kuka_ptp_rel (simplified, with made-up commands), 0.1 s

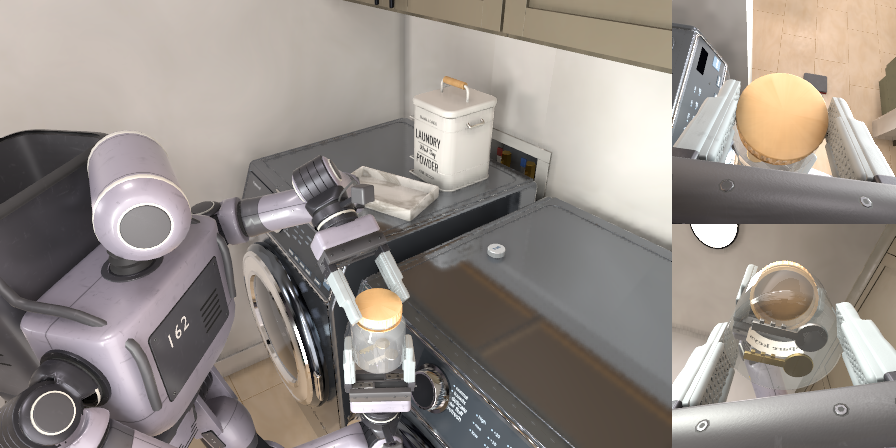R joints 37 -12 -29 61 9 81 -107, 485 -30 195, 1 0 100, 97 25 -1, 78. L joints 99 18 -57 97 -107 79 33, 486 -30 283, 56 -58 -59, -72 -70 1, 67. Torso joints 371. Camera 614 -565 768, -27 80 -54, 96 27 -7

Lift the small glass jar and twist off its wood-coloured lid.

R: PTP_REL {A1 -0.29, A2 0.24, A3 -0.22, A4 0.09, A5 0.08, A6 0.16, A7 -12.01}
R: GRIP(68.2)
L: PTP_REL {A1 0.14, A2 -0.13, A3 -0.45, A4 0.23, A5 -0.54, A6 0.44, A7 0.86}
L: GRIP(56.8)
SET_torso({t1 2.6})
